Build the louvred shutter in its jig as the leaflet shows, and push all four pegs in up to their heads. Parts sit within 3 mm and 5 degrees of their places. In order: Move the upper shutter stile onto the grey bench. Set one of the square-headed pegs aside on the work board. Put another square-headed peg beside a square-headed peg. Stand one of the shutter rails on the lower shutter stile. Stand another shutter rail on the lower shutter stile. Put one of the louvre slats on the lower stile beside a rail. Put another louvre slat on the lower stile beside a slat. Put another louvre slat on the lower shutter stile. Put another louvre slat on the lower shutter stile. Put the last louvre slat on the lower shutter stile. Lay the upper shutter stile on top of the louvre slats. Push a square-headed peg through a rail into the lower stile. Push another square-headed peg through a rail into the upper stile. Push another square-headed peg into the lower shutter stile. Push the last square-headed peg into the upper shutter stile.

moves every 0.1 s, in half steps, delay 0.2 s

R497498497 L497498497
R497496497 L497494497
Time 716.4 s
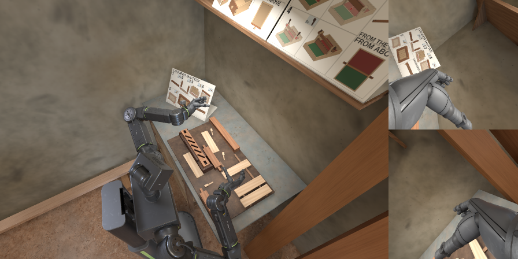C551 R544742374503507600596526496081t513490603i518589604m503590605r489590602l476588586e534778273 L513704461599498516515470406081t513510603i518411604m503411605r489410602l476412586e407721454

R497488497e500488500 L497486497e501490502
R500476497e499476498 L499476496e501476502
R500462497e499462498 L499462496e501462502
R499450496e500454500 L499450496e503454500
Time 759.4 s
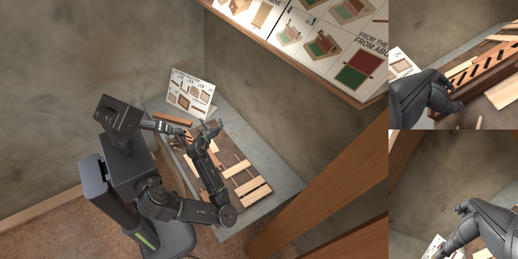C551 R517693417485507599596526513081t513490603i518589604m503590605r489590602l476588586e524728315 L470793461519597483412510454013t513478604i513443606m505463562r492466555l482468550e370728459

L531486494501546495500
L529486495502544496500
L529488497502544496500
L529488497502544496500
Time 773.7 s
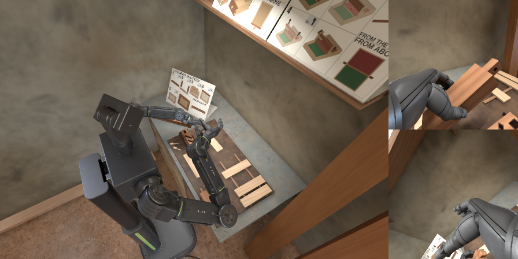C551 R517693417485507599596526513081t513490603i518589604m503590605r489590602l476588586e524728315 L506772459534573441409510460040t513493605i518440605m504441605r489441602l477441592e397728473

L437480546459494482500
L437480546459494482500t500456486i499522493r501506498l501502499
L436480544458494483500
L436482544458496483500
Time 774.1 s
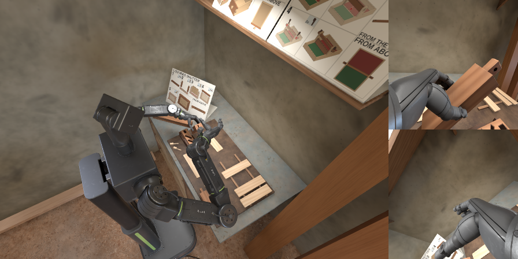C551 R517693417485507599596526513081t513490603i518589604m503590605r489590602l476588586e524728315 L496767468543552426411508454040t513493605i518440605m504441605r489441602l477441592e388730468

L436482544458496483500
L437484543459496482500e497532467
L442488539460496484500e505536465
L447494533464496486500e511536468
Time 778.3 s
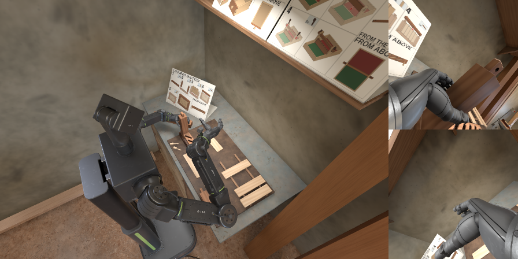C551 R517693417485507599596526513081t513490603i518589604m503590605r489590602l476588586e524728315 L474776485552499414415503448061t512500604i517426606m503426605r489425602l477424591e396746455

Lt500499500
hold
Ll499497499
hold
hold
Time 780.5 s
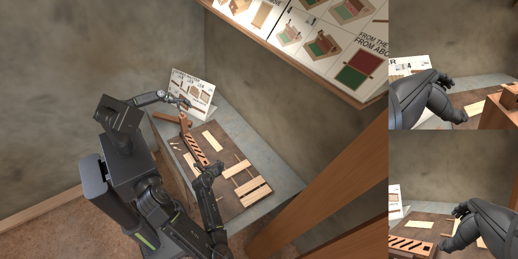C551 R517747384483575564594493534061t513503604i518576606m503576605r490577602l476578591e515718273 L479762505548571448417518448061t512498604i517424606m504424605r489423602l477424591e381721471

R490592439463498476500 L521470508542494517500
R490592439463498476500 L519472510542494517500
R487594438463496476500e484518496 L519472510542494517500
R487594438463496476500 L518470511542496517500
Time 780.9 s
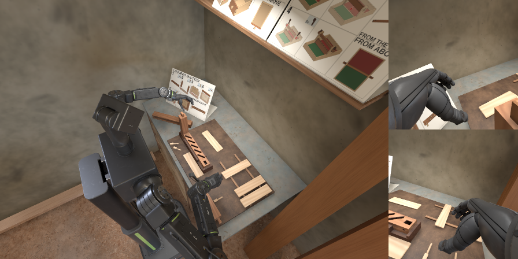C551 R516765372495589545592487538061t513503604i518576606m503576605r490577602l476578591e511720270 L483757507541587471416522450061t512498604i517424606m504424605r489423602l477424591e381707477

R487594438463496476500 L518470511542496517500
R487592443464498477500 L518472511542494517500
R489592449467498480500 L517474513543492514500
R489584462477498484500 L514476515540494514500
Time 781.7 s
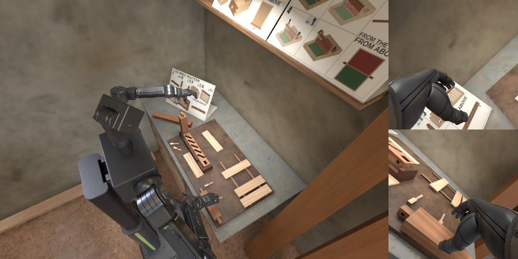C551 R513797354517598509586481547061t513503604i518576606m503576605r490577602l476578591e503730270 L488749514523595519414529457061t512498604i517424606m504424605r489423602l477424591e385703480

hold
L499498498501500502500
hold
hold
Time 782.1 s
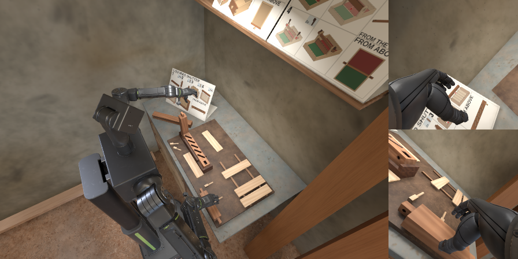C551 R513798354517598509586481547061t513503604i518576606m503576605r490577602l476578591e503730271 L489748515521594527414531458061t512498604i517424606m504424605r489423602l477424591e386706480

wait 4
R498498497
hold
hold
hold
R501514497
R501530497
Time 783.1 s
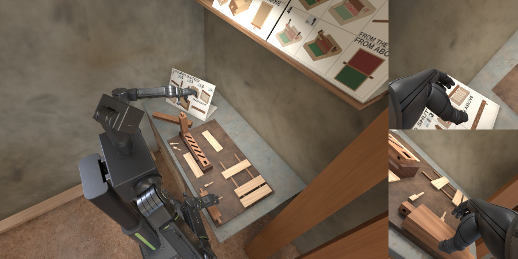C551 R513798354517598509587481546061t513503604i518576606m503576605r490577602l476578591e503730271 L489748515520594527414530459061t512498604i517424606m504424605r489423602l477424591e387706480

R501542497
R501546497
R499542498
R499534498
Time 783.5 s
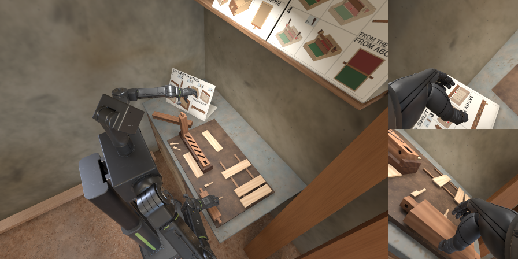C551 R513803354517598509586481546061t513503604i518576606m503576605r490577602l476578591e503732272 L489748515520594527414530459061t512498604i517424606m504424605r489423602l477424591e387706480

R499520498
hold
hold
hold
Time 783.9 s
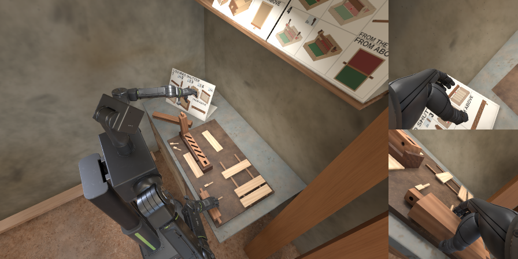C551 R513809354517598509587481546061t513503604i518576606m503576605r490577602l476578591e501735274 L489748515520594527414530459061t512498604i517424606m504424605r489423602l477424591e387706480

Rt500504500i500499500m500497500r500497500l500497501
Rt500506500i500497500m500495500r500495500l500495501
Rt500506500m500495500r500495500
Rt500505500i500496500m500495500r500495500l500495500
Rt500505500i500496500m500495500r500495500l500495500
Rt500505500i500496500m500495500r500495500l500495500
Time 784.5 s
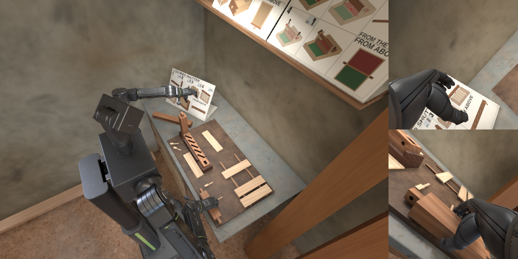C551 R513809354517598509587481546053t513508604i518574606m503572605r490573602l477573592e501735274 L489748515520594527414530459061t512498604i517424606m504424605r489423602l477424591e387706480

Rt500499500i500496500m500495500r500495500l500498500
Rt500499500i500496500m500499500r500495500l500501500
Ri500496500r500501500
Ri500495500m500501500r500501500
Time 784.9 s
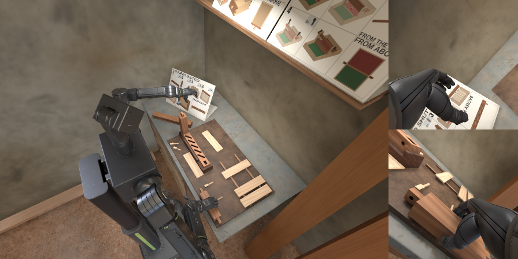C551 R513809354517598509586481547046t513510604i518569606m503567605r490567602l477568592e501735274 L489748515520594527414530459061t512498604i517424606m504424605r489423602l477424591e387706480

Ri500495500
Rt500509499i500496499m500497499r500499500
Rt501525496i500488498m500493499r500497499l500499500
Rt503539488i499481495m500489497r500495499l500498500
Rt504541486i499478494m500489497r500494499
Rt504541485i499476493m500486496l500498500
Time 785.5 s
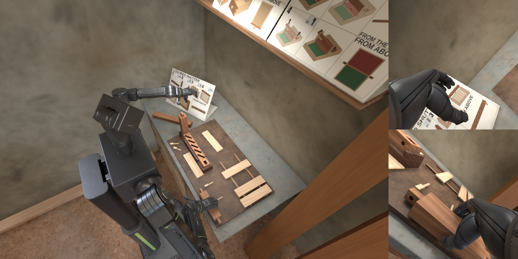C551 R513809354517598509587481546042t513511604i518565605m503566605r489566602l477569592e501735274 L489748515520594527414530459061t512498604i517424606m504424605r489423602l477424591e387706480

Rl500498500
Rl500498500
Rr501494499l500498500
R499500498502500499500
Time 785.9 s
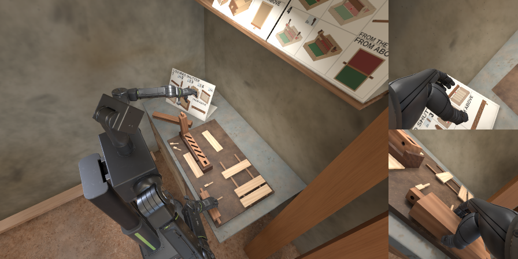C551 R513809354516598509586481547040t513512605i516565605m503565605r489566602l476567592e501735274 L489748515520594527414530459061t512498604i517424606m504424605r489423602l477424591e387706480

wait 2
R499498498
R499480498
R500460500
R500436507506500503500t502541484m501488497l501497500e516474488
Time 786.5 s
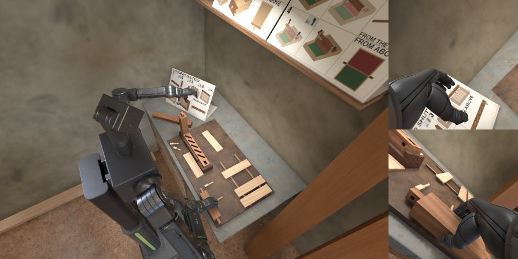C551 R513809354517598509586481547040t513512605i516565605m503565605r489565602l476567592e501735273 L489748515520594527414530459061t512498604i517424606m504424605r489423602l477424591e387706480

R498422517513500506500e520468486
R497424530523500512500
R497434543531500517500
R497448550535500521500
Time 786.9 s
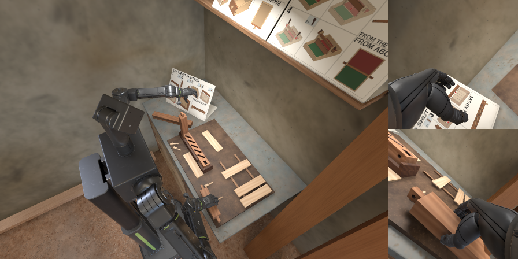C551 R513799355515598513587481546040t514512605i516565605m503565605r490565602l477565592e503731271 L489748515520594527414530459061t512498604i517424606m504424605r489423602l477424591e387706480

R499456554537500520500
R498462552540500521500
R496464553540500521500t500541485l500498500
R496464553540500521500
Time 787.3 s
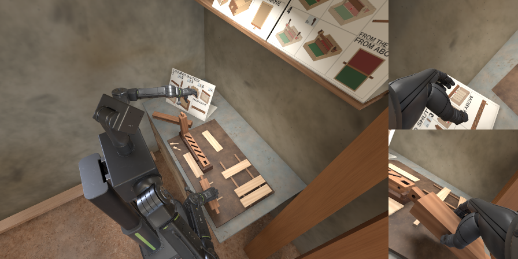C551 R513789365504595532589482542040t514512605i516565605m503565605r490565602l477565592e505728270 L489748515520594527414530459061t512498604i517424606m504424605r489423602l477424591e387706480

R496466553538500522500
R497466555538500522500e504510514
R497468555540500521500e502514515
R497466555540500521500
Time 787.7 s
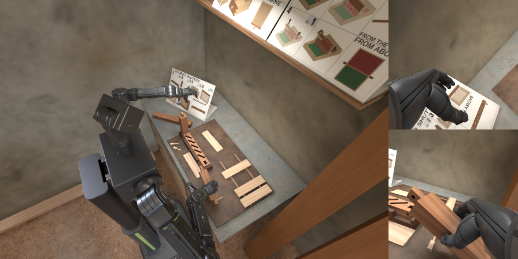C551 R512783376493584554591484538040t514512605i516565605m503565605r490565602l477565592e505729271 L489748515520594527414530459061t512498604i517424606m504424605r489423602l477424591e387706480

R496468553538500522500
R496468553538500522500
R496468553538500522500
R496468553540500521500t500541484i501476494l499497500
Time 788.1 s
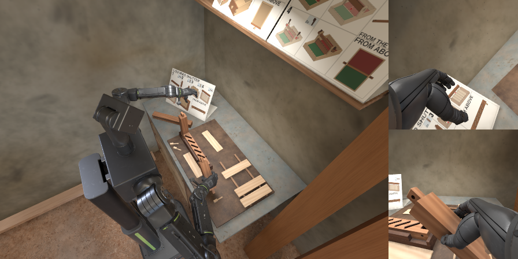C551 R511776387482567572593487535040t513512605i516565605m503565605r490565602l477565592e505732274 L489748515520594527414530459061t512498604i517424606m504424605r489423602l477424591e387706480

R495470554540500521500
R495470554537500520500
R496470556537500520500
R494470557538502522500
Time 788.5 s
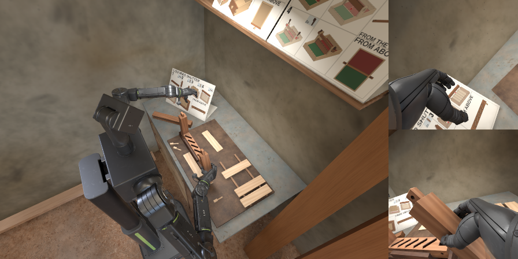C551 R511770398475545586594491532040t513512605i517564605m503565605r490565602l476565592e500740279 L489748515520594527414530459061t512498604i517424606m504424605r489423602l477424591e387706480

R496472556538502522500e415570557
R495476551537502520500e406568562
R496484544533502518500e407558563
R496500533524502514500e418544557
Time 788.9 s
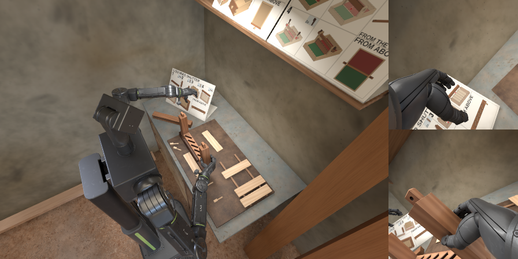C551 R510764409470520593595496531040t512511604i517564605m503564605r490565602l476566592e490750287 L489748515520594527414530459061t512498604i517424606m504424605r489423602l477424591e387706480

R497516523515502510500
R499518510
Rt502542484i500478494m501488497r500496500l500496500
R498502497502500499500
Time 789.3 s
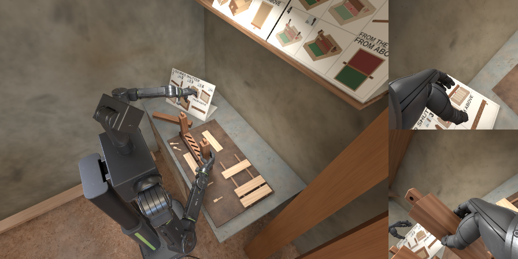C551 R510763416470501595595500530040t512511604i517564605m503564605r490565602l476566592e475759297 L489748515520594527414530458061t512498604i517424606m504424605r489423602l477424591e387706480

hold
hold
R499498498
hold
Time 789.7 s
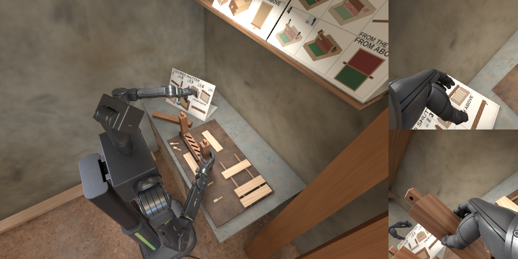C551 R510764416470500595595500530040t512511604i518564605m503564605r489565602l476566592e472760299 L489748515520594527414530459061t512498604i517424606m504424605r489423602l477424591e387706480

R502502499502496499500
R503508498502492499500
R502512496502492499500
R501514497502494499500
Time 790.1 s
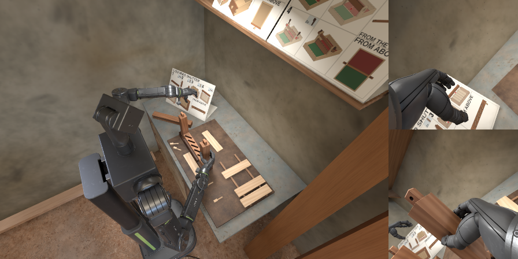C551 R510765417469500595595499531040t512511604i518564605m503564605r489565602l476566592e473760299 L489748515520594527414530459061t512498604i517424606m504424605r489423602l477424591e387706480

R499514498
R499512498
R498512497
R500512496
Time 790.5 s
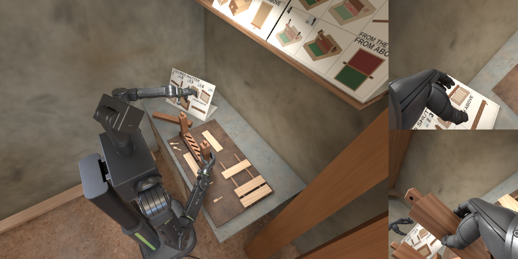C551 R510768417465499594594499535040t512511604i518564605m503564605r489565602l476566592e473760301 L489748515520594527414530459061t512498604i517424606m504424605r489423602l477424591e387706480

R500514496
R501518497t503542484
R499522498 L498498497
R497524499
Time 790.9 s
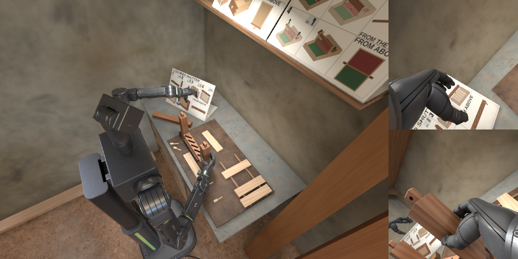C551 R510770416465499594594498535040t512511604i518564605m503564605r489565602l476566591e471761302 L489748515520594527414530459061t512498604i517424606m504424605r489423602l477424591e387706480

R498524497
R498522497e481504516
R498514497
hold
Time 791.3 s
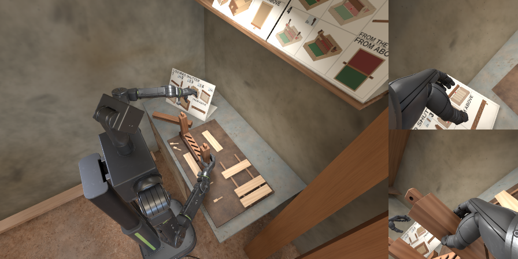C551 R510775417465499594594498535040t512511604i518564605m503564605r489565602l476566591e468762304 L489748515520594527414530459061t512498604i517424606m504424605r489423602l477424591e386706480

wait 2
Rt501523495i500488498m500494499r500497500l500498500
Rt499500500i500499500m500499500r500499500l499500500
Rt500499500i500501500m500501500r500501500l500501500
Rt500499500i500502500m500502500r500502500l500502500
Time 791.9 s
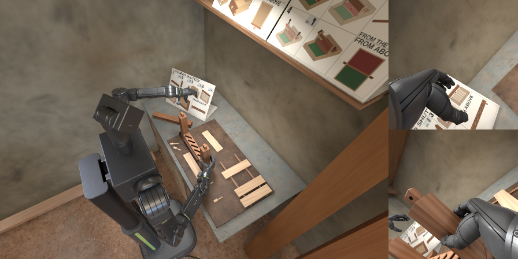C551 R510776417465499594594498535041t513511605i518564605m503565605r489565602l477566591e466762305 L489748515520594527414530459061t512498604i517424606m504424605r489423602l477424591e386706480

Rt500499500i500502500m500502500r500503500l500503500
Ri500503500m500503500r500503500l499503500
Rt500494499i500508500m500508500r500508500l500507500
Rt500492500i500511500m500511500r500511500l500507500
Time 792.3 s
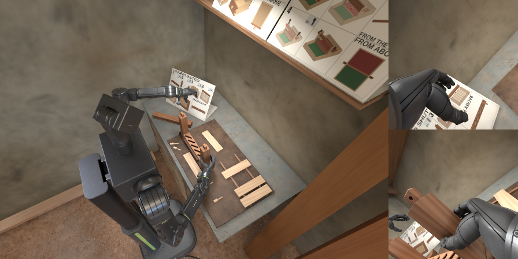C551 R510776417465499594594499535046t512508605i518567605m503567605r489568602l477569591e466762305 L489748515520594527414530459061t512498604i517424606m504424605r489423602l477424591e386706480

Rt500494500i500507500m500507500r500507500l501505500
R501500497t500498500i500502500m500502500r500502500
R506498487t500501500l500501499
R516494468
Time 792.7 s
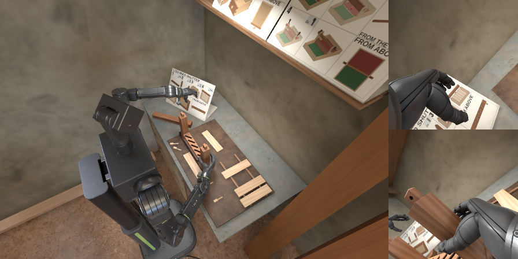C551 R510776417465499594594499535063t512501604i518577606m503577605r489577602l477576591e466762305 L489748515520594527414530459061t512498604i517424606m504424605r489423602l477424591e386706480

R525492448
R530492436
R526492445
R515494466
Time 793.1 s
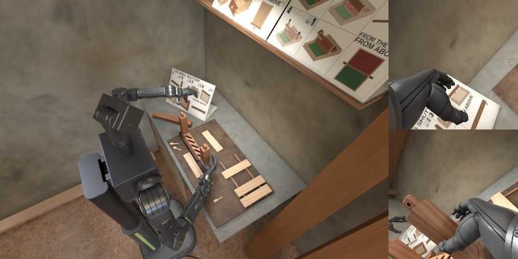C551 R513776411465499594594499535062t512502604i518576606m503576605r489577602l477575592e468761302 L489748515520594527414530459061t512498604i517424606m504424605r489423602l477424591e386706480

hold
hold
hold
hold
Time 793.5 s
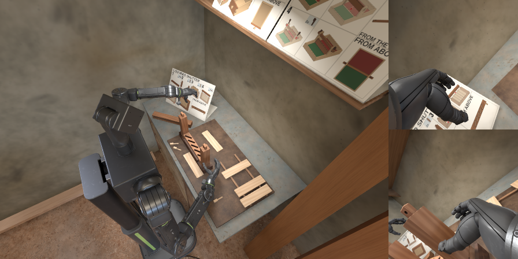C551 R516775405465499594594499535062t512502604i518576606m503576605r489577602l477575592e469760296 L489748515520594527414530459061t512498604i517424606m504424605r489423602l477424591e386706480

B500496500
B500483500
B500468500
B501457500
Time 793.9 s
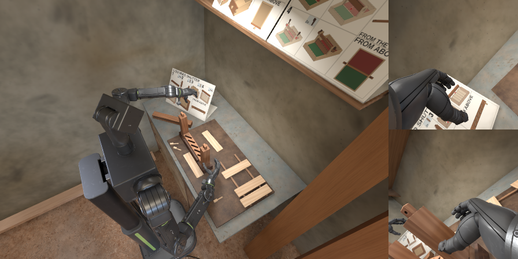C551 R516775405465499594594499535062t512502604i518576606m503576605r489577602l477575592e470760296 L489748515520594527414530458061t512498604i517424606m504424605r489423602l477424591e387706479

B501453500
B501458500
B500472500
B500489500
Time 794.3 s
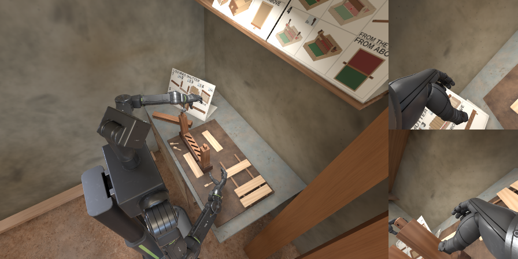C551 R526775387465498594594499535062t512502604i518576606m503576605r489577602l477575592e477760281 L499747496520594527414530459061t512498604i517424606m504424605r489423602l477424591e395706465

L488506516499500498500
R491498512
hold
hold
